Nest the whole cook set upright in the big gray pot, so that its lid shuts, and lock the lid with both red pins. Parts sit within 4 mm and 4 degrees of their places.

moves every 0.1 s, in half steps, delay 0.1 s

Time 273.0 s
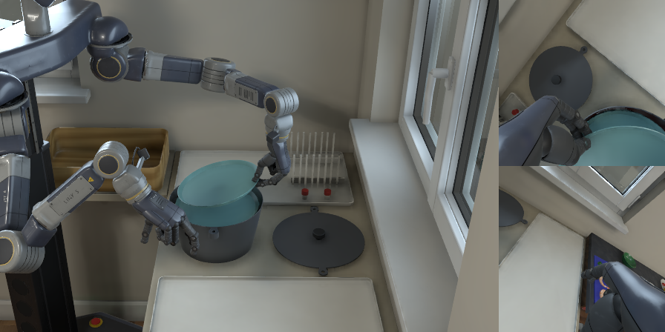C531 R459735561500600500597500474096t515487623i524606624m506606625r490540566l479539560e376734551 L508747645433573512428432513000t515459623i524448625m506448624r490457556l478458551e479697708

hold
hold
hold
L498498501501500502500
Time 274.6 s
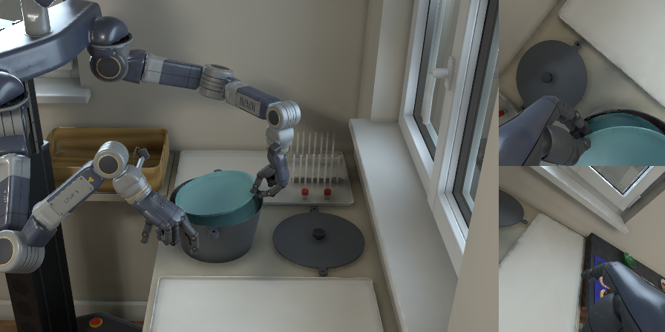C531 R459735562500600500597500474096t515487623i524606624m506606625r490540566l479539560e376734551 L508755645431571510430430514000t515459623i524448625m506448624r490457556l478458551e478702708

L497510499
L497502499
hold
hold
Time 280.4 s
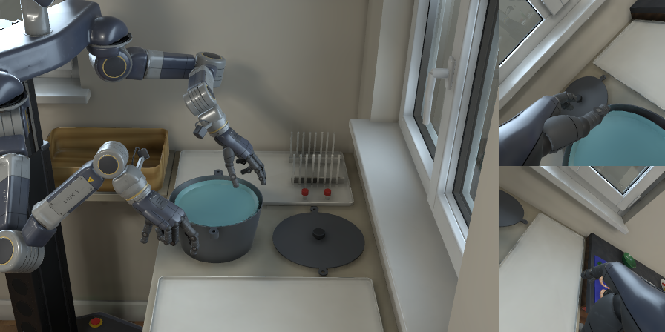C531 R459735562500600500597500474096t515487623i524606624m506606625r490540566l479539560e376734551 L494745648491600502402491517041t572417589i526363603m505360614r484391620l472422605e471702730

Lt488482486i500495495l489460485
Lt495497499i497506507m499504503r500493494
Lt496512509i491535524m499538517r501519514l500504503
Lt489527513i490567529m500585503r503566519l504532514
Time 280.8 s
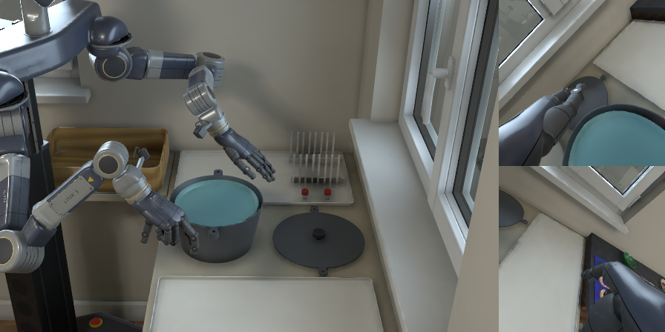C531 R459735562500600500597500474096t515487623i524606624m506606625r490540566l479539560e376734551 L494745648491600502402491517019t558402579i522370610m504365617r483362604l461384592e471702730

Lt478540508i494579516m502591466r506595486l512569498
Lt468542496i500559501m502558449r506575452l514569468
Lt476530493i502529496m502518464r504533450l507540460
Lt487515494i500507498l506509472
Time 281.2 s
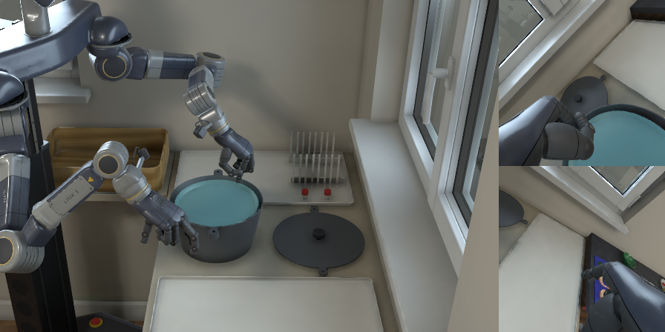C531 R459735562500600500597500474096t515487623i524606624m506606625r490540566l479539560e376734551 L493745648491600502402491517000t530449584i517451625m506456577r490460574l475461571e471702730

Lt494504497i500501500m500500497l503500490
Lt498501498r500500498l501500495
L496500501t498501499
L481508496501502502500t498502499
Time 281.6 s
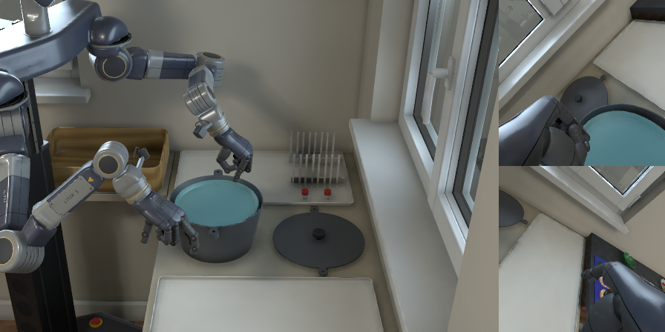C531 R459735562500600500597500474096t515487623i524606624m506606625r490540566l479539560e376734551 L493745648491600502402491517000t523455581i517452625m506456574r490460566l478461560e471702730

L461518488499504503500t498501499
L440530483501506504500e504514481
L425538478502506506500
L417540474502506506500
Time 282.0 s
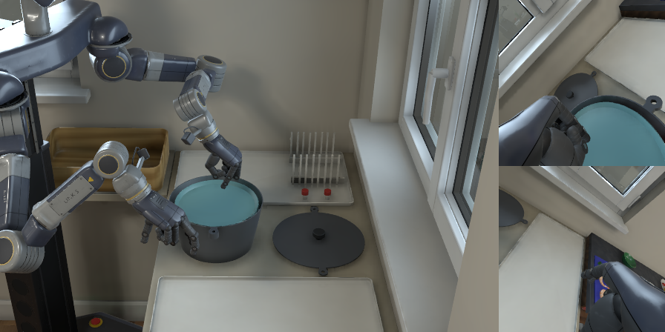C531 R459735562500600500597500474096t515487623i524606624m506606625r490540566l479539560e376734551 L482751644488599503403488521000t521456580i517452625m506456574r490460566l478461560e472705726

L416540472502508506500
L424536477502508506500
L433532480501506504500e502522464
L449528486499504503500e501516473
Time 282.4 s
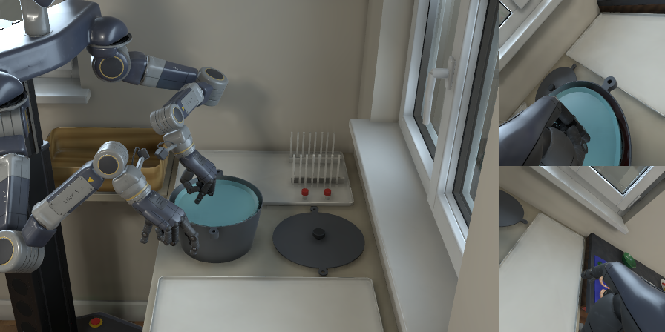C531 R459735561500600500597500474096t515487623i524606624m506606625r490540566l479539560e376734551 L465759639484599504405484526000t521456580i517452625m506456574r490460566l478461560e472712718

L466524492499502503500e498514482
L482524495501502502500
L493526500
L498518501
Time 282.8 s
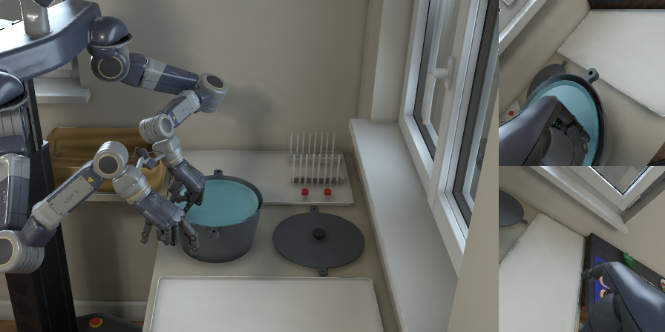C531 R459735561500600500597500474096t515487623i524606624m506606625r490540566l479539560e376734551 L460764637483598505405482527000t521456580i517452625m506456574r490460566l478461560e472714715

hold
Li500499500
hold
Li499498501
Li499496501
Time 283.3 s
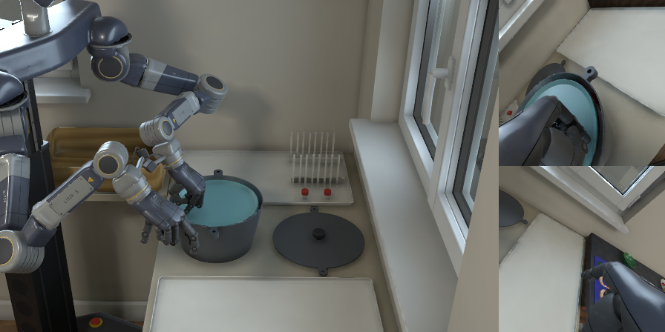C531 R459735561500600500597500474096t515487623i524606624m506606625r490540566l479539560e376734551 L461766637483598505405483527000t521456580i518454624m506456574r490460566l478461560e472715716

Li499497501
L496502501
L494500499i499495502
L492500498
L491500497i499497501
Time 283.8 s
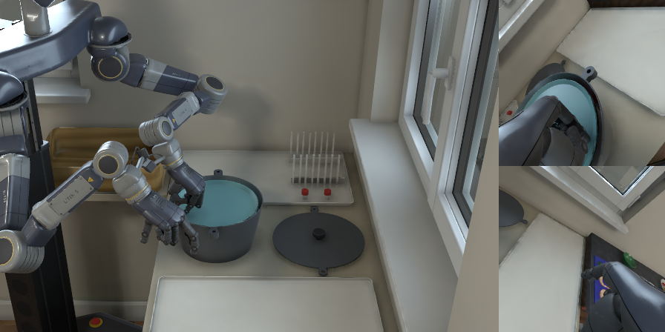C531 R459735562500600500597500474096t515487623i524606624m506606625r490540566l479539560e376734551 L460765637483598505405483527000t521456580i517453624m506456574r490460566l478461560e472715715

Li500499500
hold
Li500501500
hold
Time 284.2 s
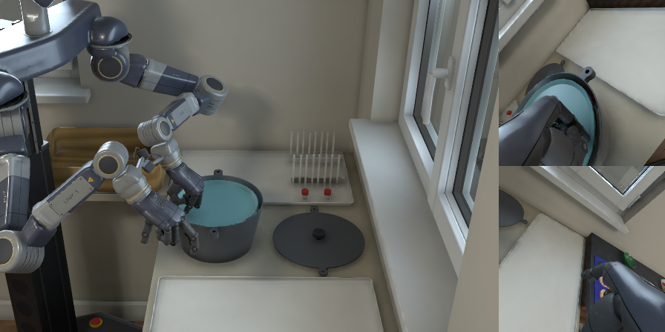C531 R459735561500600500597500474096t515487623i524606624m506606625r490540566l479539560e376734551 L459765637483598505405483527000t521456580i517453624m506456574r490460566l478461560e472715714

hold
Li500498500
hold
Li500499500
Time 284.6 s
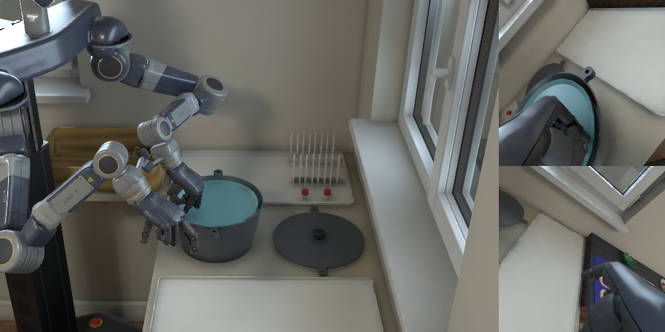C531 R459735561500600500597500474096t515487623i524606624m506606625r490540566l479539560e376734551 L459765637483598505405483527000t521456580i517453624m506456574r490460566l478461560e472715714

L496500501i499494502
hold
Li499496501
Li499497501
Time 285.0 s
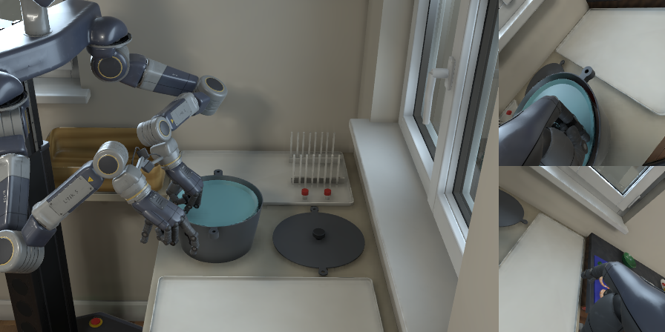C531 R459735562500600500597500474096t515487623i524606624m506606625r490540566l479539560e376734551 L459765637483598505405482527000t521456580i517451624m506456574r490460566l478461560e472715714

hold
Li501504498
Li500501499
Li501506498
Li500501500
Li501507498
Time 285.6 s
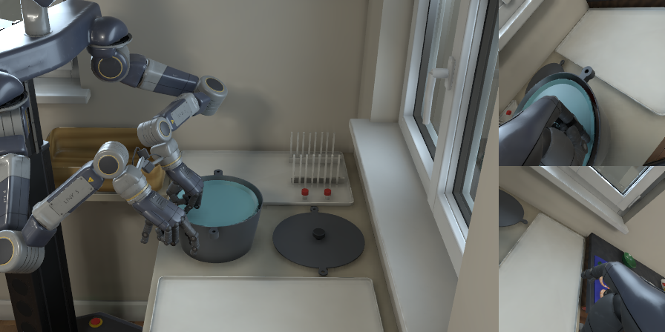C531 R459735561500600500597500474096t515487623i524606624m506606625r490540566l479539560e376734551 L459766637483598505405482527000t521456580i518454624m506456574r490460566l478461560e472715714

Li501505498
Li501507497
hold
L496500498
hold
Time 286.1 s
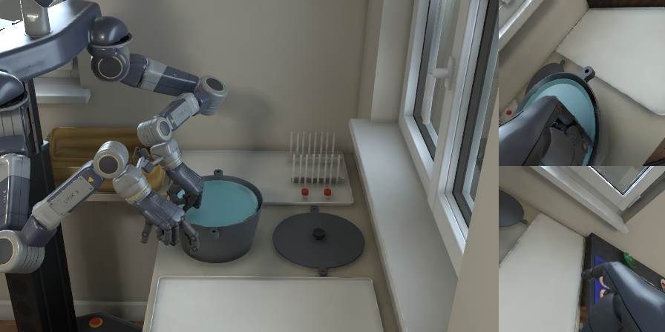C531 R459735562500600500597500474096t515487623i524606624m506606625r490540566l479539560e376734551 L459765637483598505405482527000t521456580i518458622m506456574r490460566l478461560e472715714

hold
hold
hold
L499492503
L503482505
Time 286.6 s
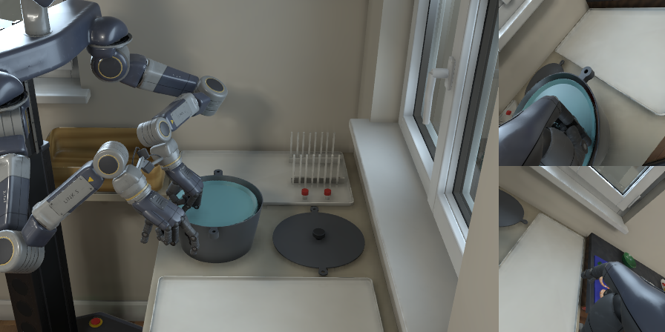C531 R459735562500600500597500474096t515487623i524606624m506606625r490540566l479539560e376734551 L459765636483598505405482527000t521456580i519460621m506456574r490460566l478461560e472715714

L507466507i499497502
L512454511499500498500i499493503e508476509
L537454526496500491500i499493503e504466534
L560462542494500485500e493466565
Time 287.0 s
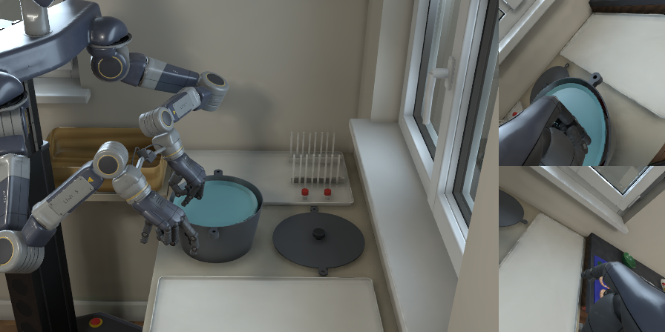C531 R459735561500600500597500474096t515487623i524606624m506606625r490540566l479539560e376734551 L462758638485599504405484527000t521456580i518455623m506456574r490460566l478461560e473713715

L569470548496500483500
L565474546496500483500
L551478536497500488500
L537486526498500489500
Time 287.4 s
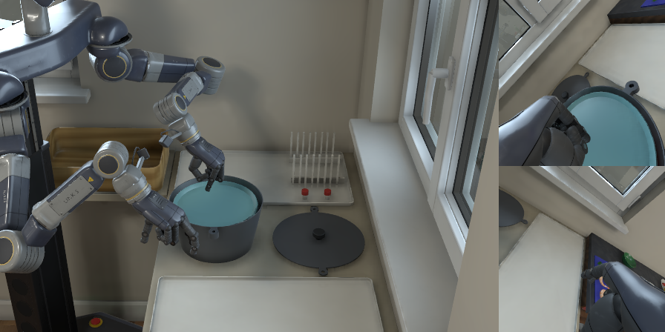C531 R459735562500600500597500474096t515487623i524606624m506606625r490540566l479539560e376734551 L478751648497600501404497528000t521456580i517452625m506456574r490460566l478461560e469706732

L519492514
hold
hold
hold
hold
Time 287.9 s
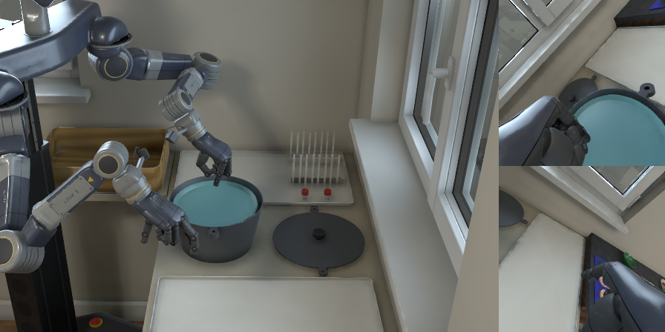C531 R459735562500600500597500474096t515487623i524606624m506606625r490540566l479539560e376734551 L481750650500600500404500528000t521456580i517452625m506456574r490460566l478461560e468705735

hold
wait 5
L510510518499492498500e491498516
L525522536499484496500e481502530
L536530553498478494500e469510540
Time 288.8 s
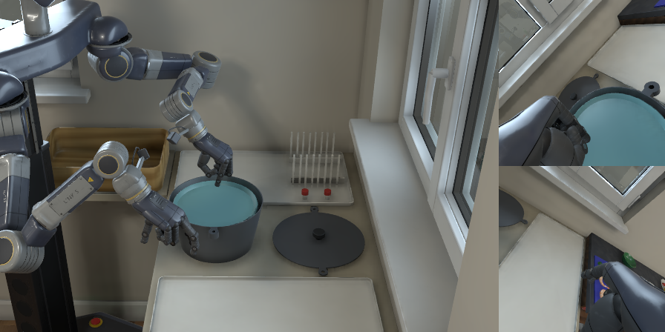C531 R459735561500600500597500474096t515487623i524606624m506606625r490540566l479539560e376734551 L483752654501600500402501522000t521456580i517452625m506456574r490460566l478461560e466705738

L539534561499476491500e463514542
L538534559499476491500e464514536
L532532551497478492500e470512527
L525526536498484494500e480510516
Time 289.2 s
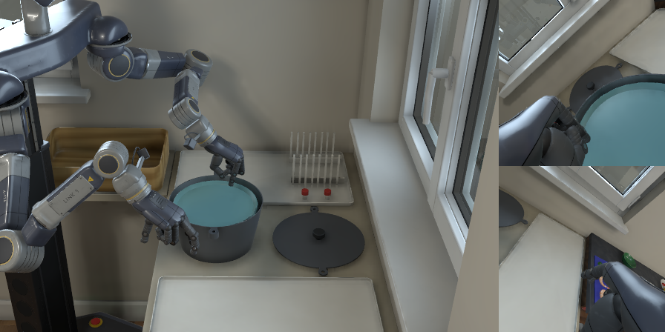C531 R459735562500600500597500474096t515487623i524606624m506606625r490540566l479539560e376734551 L491759665506600499400506506000t521456580i517452625m506456574r490460566l478461560e460707745

L515522522501490497500
L505522511
L499524503
L497514499
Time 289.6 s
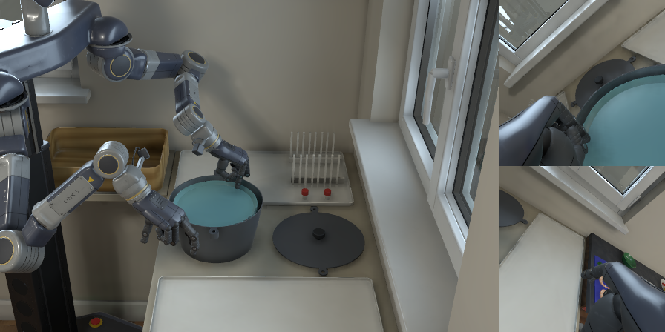C531 R459735562500600500597500474096t515487623i524606624m506606625r490540566l479539560e376734551 L494765669508600500400508500000t521456580i517452625m506456574r490460566l478461560e456710748

L497504499
hold
L496502501500500500500
hold
Li499499500
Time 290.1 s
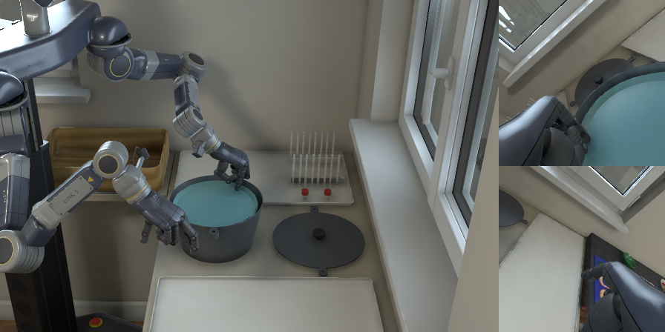C531 R459735562500600500597500474096t515487623i524606624m506606625r490540566l479539560e376734551 L494766669509600499400509500000t521456580i517452625m506456574r490460566l478461560e456710748

hold
hold
L499500503i499498501
L502500506
